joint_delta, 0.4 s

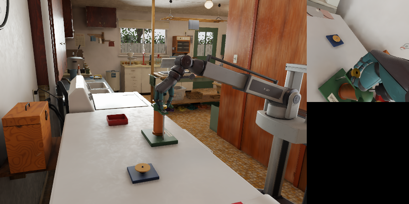R joints -11 106 258 4 -71 -14, 816 178 1136, 2 -7 -100, 92 40 -1, 22, tips 15 28 122, 24 65 123, 6 65 122, -8 28 67, -17 30 58. Torso joints 618. Base. Camera 1049 1163 1414, -18 -95 -25, -98 18 2

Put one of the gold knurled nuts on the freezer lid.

R484514515490488518485t502518494i499491498m500493497r500500497l500500499
